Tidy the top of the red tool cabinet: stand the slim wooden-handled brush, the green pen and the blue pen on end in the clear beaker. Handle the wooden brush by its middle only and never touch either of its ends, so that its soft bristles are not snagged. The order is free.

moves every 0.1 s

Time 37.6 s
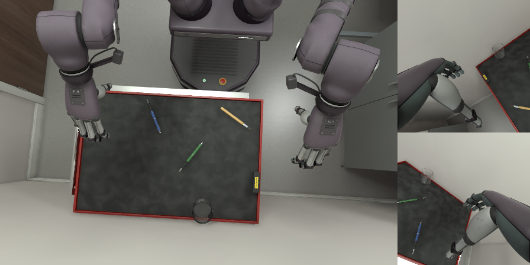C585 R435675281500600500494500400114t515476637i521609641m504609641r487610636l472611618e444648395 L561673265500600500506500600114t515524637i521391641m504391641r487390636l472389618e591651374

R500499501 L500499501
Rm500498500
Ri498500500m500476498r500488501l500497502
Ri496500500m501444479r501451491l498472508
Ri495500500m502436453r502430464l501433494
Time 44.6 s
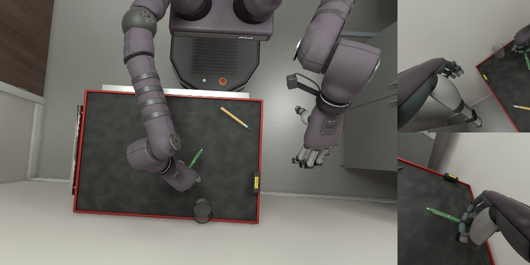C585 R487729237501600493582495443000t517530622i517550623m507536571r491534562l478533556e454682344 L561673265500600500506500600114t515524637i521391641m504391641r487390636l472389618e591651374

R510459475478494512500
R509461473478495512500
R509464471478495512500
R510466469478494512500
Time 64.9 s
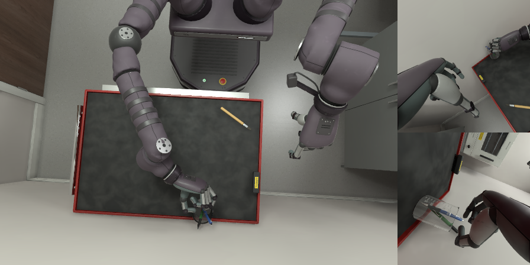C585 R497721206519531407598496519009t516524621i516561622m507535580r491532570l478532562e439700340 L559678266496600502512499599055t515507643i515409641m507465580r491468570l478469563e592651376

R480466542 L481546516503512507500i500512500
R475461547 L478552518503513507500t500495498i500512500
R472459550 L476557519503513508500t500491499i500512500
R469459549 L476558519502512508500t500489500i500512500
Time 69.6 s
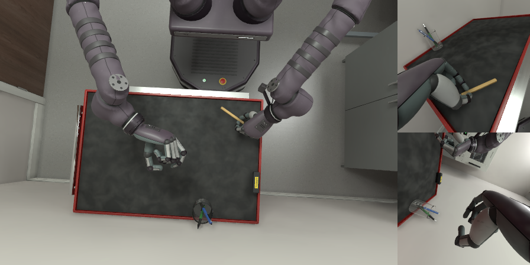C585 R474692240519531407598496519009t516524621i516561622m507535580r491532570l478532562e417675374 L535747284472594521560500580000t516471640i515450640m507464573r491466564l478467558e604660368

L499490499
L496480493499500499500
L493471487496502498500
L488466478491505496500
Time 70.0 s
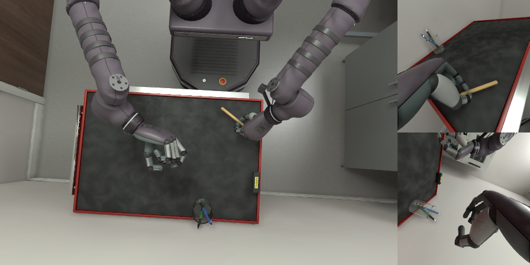C585 R474692240519531407598496519009t516524621i516561622m507535580r491532570l478532562e417675374 L534742281474595519561501579000t515471640i515450640m507464573r491466564l478467557e603659368

L484464472486508494500
L480464467482510492500
L479465465480512491500t501495499
L478467463479512491500
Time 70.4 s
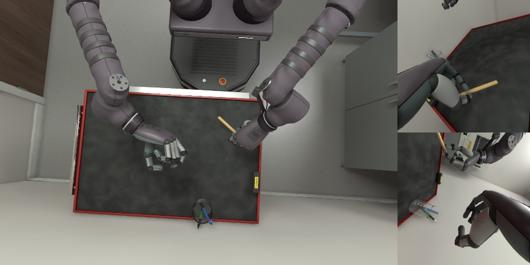C585 R474692240519531407598496519009t516524621i516561622m507535580r491532570l478532562e417675374 L528731270483598504570509571000t515471640i515450640m507464573r491466564l478467557e599659365

L478469462479512491500
L478471461479512490500
L477472461479512490500
L477473461479512490500
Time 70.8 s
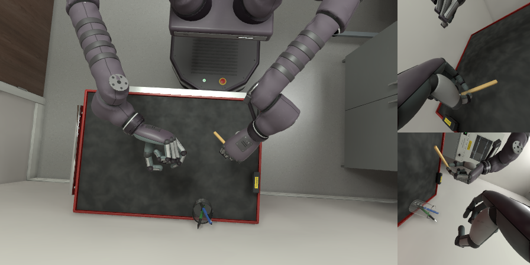C585 R474692240519531407598496519009t516524621i516561622m507535580r491532570l478532562e417675374 L521722256493598483580516558000t516471640i515450640m507464573r491466564l478467557e593661359

L477475460479512491500
L477476460479512491500
L477477459479512491500
L477478459479513491500
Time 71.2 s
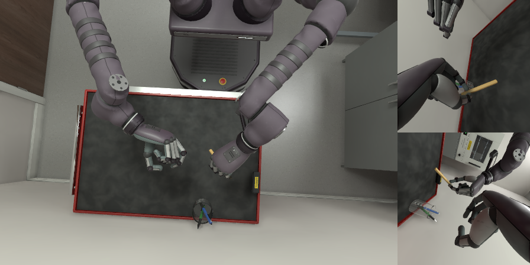C585 R474692240519531407598496519009t516524621i516561622m507535580r491532570l478532562e417675374 L514714242499593462588518543000t516471640i515450640m507464573r491466564l478467557e587665352

L478479459479513491500
L478480458479512491500
L478480458478512491500
L477481458478512491500
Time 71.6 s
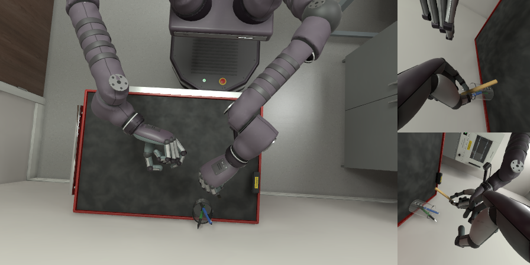C585 R474692240519531407598496519009t516524621i516561622m507535580r491532570l478532562e417675374 L507708227501582443595517526000t516471640i515450640m507464573r491466564l478467557e579671344

L478482457478512490500
L478484457479512490500
L478486457479512490500
L480491461479512491500
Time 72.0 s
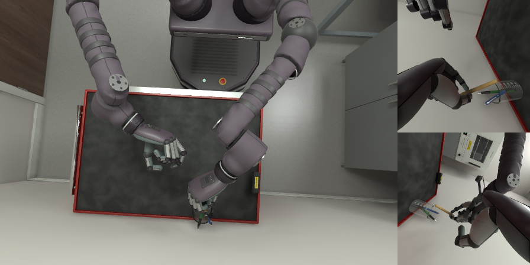C585 R474692240519531407598496519009t516524621i516561622m507535580r491532570l478532562e417675374 L499702212500567425599510509000t516471640i515450640m507464573r491466564l478467557e568682336

L483496466479512491500
L489502474481511492500
L493505482483509493500
L497504490488506495500
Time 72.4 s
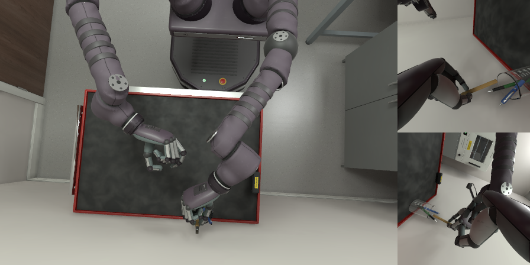C585 R474692240519531407598496519009t516524621i516561622m507535580r491532570l478532562e417675374 L495701203496551414600502497000t516471640i515450640m507464573r491466564l478467557e558692331

L499502496
hold
hold
hold
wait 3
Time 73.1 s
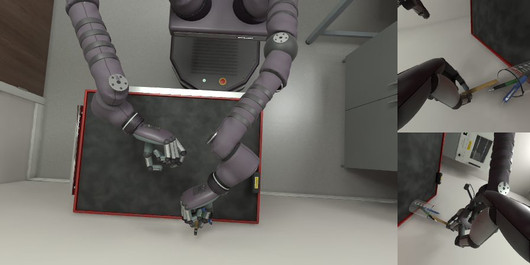C585 R474692240519531407598496519009t516524621i516561622m507535580r491532570l478532562e417675374 L494702202495547412600500495000t516471640i515450640m507464573r491466564l478467557e558693331

L502499504
L503499504
hold
hold
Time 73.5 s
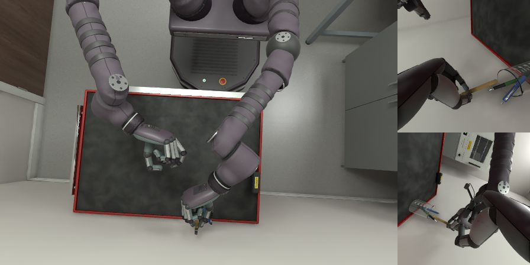C585 R474692240519531407598496519009t516524621i516561622m507535580r491532570l478532562e417675374 L495701202495547412600500495000t516471640i515450640m507464573r491466564l478467557e560692331

L501499502500501500500
L501499502
hold
hold
L501502502500499501500
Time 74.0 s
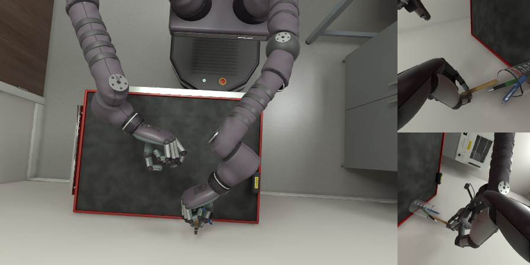C585 R474692240519531407598496519009t516524621i516561622m507535580r491532570l478532562e417675374 L495701202495547412600500494000t516471640i515450640m507464573r491466564l478467557e559692331

L500508503
L500518504500499502500
L500529506500499502500
L501538507e526499499
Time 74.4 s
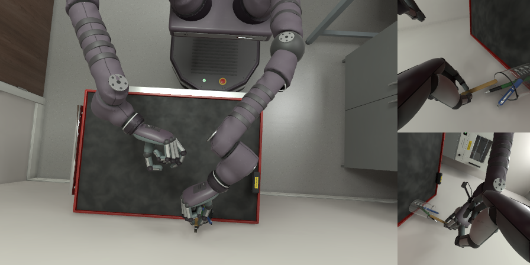C585 R474692240519531407598496519009t516524621i516561622m507535580r491532570l478532562e417675374 L494706203495547412600502495000t516471640i515450640m507464573r491466564l478467557e564691331

L502542508e523500499
L502541508
L502535507
L502527506
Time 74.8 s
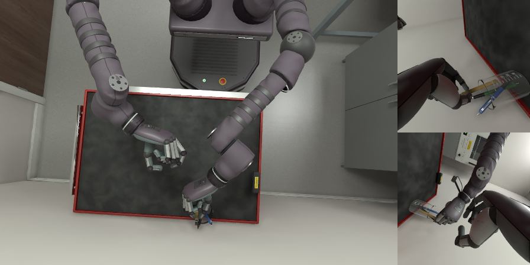C585 R474692240519531407598496519009t516524621i516561622m507535580r491532570l478532562e417675374 L495719204495547412600502496000t516471640i515450640m507464573r491466564l478467557e570690331

L502518504
L501510503
hold
hold
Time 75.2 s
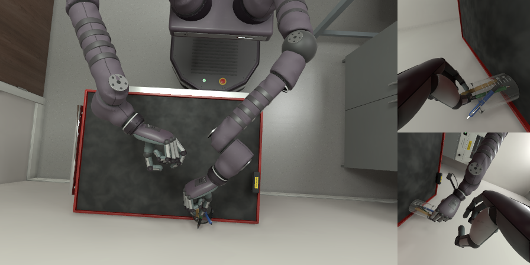C585 R474692240519531407598496519009t516524621i516561622m507535580r491532570l478532562e417675374 L495724205495547412600502496000t516471640i515450640m507464573r491466564l478467557e571690331

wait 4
L501498501
hold
hold
hold
L501499502t501497499i500502499
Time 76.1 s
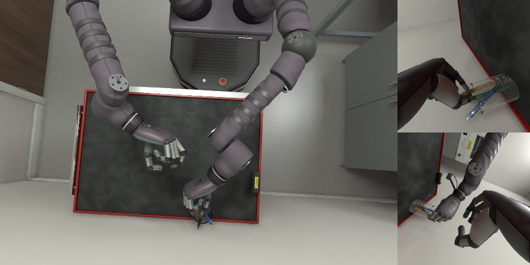C585 R474692240519531407598496519009t516524621i516561622m507535580r491532570l478532562e417675374 L495724205495547412600502495000t516471640i515450640m507464573r491466564l478467557e571690331

Lt500499500i500501500
L500499503t500502500i500498500
Lt500504500i500496500
Lt500507500i500491500m500500501r500500501l500500501
